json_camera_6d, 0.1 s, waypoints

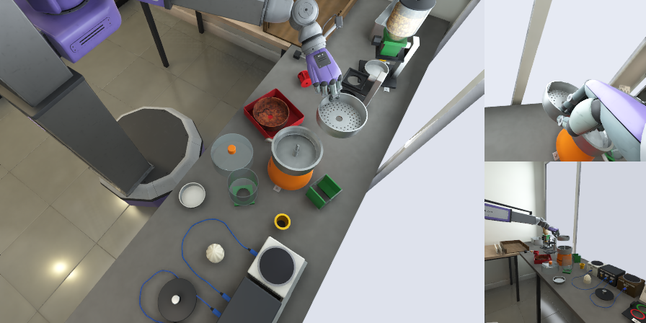R 261 -191 774, 33 58 74, 21 72 -66, 0, tips 15 41 122, 24 55 121, 7 53 123, -7 29 64, -16 31 56. Base. Camera 849, -2 -44 -90
{"arm": {"position": [0.261, -0.191, 0.774], "rotation": [0.921, -0.372, -0.120, 0.207, 0.725, -0.657], "gripper": 0.000, "thumb": [0.015, 0.041, 0.122], "index": [0.024, 0.055, 0.121], "middle": [0.007, 0.053, 0.123], "ring": [-0.007, 0.029, 0.064], "little": [-0.016, 0.031, 0.056]}, "base": [0.000, 0.000, 0.000]}

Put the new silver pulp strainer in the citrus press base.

{"arm": {"position": [0.189, -0.155, 0.746], "rotation": [0.947, -0.271, -0.170, 0.092, 0.740, -0.666], "gripper": 0.001, "thumb": [0.019, 0.064, 0.111], "index": [0.022, 0.046, 0.118], "middle": [0.005, 0.039, 0.116], "ring": [-0.008, 0.029, 0.064], "little": [-0.016, 0.031, 0.057]}, "base": [0.001, 0.000, 0.000]}
